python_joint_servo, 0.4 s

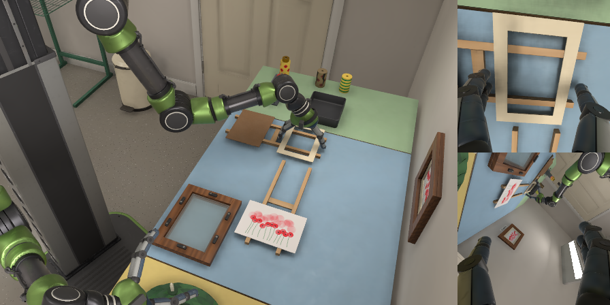R joints 3 11 98 53 -78 -121, 559 -20 951, -8 99 -11, -77 0 64, 126, tips 0 -79 143, 12 78 144, -12 78 144. L joints 52 17 88 14 -66 144, 436 662 786, -6 16 -98, 94 35 0, 126, tips 0 77 144, 12 -76 146, -12 -76 145. Torso joints 565. Base. Camera 957 -265 1722, -49 52 -69, 73 68 0
right.servo_j([0.047, 0.186, 1.718, 0.918, -1.359, -2.105])
right.gripper.move(0.126)
right.move_thumb(0.000, -0.079, 0.143)
right.move_index(0.012, 0.078, 0.144)
right.move_middle(-0.012, 0.078, 0.144)
left.servo_j([0.902, 0.289, 1.534, 0.247, -1.146, 2.508])
left.gripper.move(0.126)
left.move_thumb(0.000, 0.077, 0.144)
left.move_index(0.012, -0.076, 0.146)
left.move_middle(-0.012, -0.076, 0.145)
torso.move(0.565)
base.move(0.000, 0.000, 0.000)

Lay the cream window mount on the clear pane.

right.move_index(0.012, 0.078, 0.145)
right.move_middle(-0.012, 0.078, 0.145)
left.servo_j([0.902, 0.287, 1.520, 0.250, -1.130, 2.503])
left.gripper.move(0.119)
left.move_thumb(0.000, 0.067, 0.145)
left.move_index(0.012, -0.070, 0.147)
left.move_middle(-0.012, -0.071, 0.146)
